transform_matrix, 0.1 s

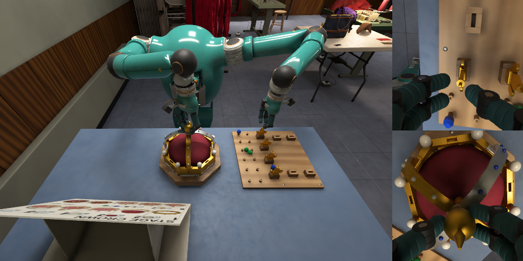R 533 69 990, 1 1 -100, -69 -72 -1, 23, tips 0 -20 145, 12 20 147, -12 21 146. L 381 378 903, -11 -1 -99, 99 10 -11, 15, tips 0 16 145, 12 -16 146, -12 -16 146. Base. Camera 988 157 1421, -71 -10 -70, -12 99 -2
right matrix: 0.724 -0.690 0.006 0.533 -0.690 -0.724 0.010 0.069 -0.002 -0.011 -1.000 0.990; gripper: 0.023; thumb: 0.000 -0.020 0.145; index: 0.012 0.020 0.147; middle: -0.012 0.021 0.146
left matrix: -0.102 0.988 -0.114 0.381 0.995 0.102 -0.007 0.378 0.005 -0.114 -0.993 0.903; gripper: 0.015; thumb: 0.000 0.016 0.145; index: 0.012 -0.016 0.146; middle: -0.012 -0.016 0.146
base: 0.000 0.000 0.000

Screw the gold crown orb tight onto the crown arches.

right matrix: 0.459 -0.888 0.005 0.533 -0.888 -0.459 0.009 0.069 -0.006 -0.009 -1.000 0.988; gripper: 0.008; thumb: 0.000 -0.010 0.142; index: 0.012 0.011 0.144; middle: -0.012 0.013 0.144
left gripper: 0.016; thumb: 0.000 0.017 0.145; middle: -0.012 -0.017 0.146
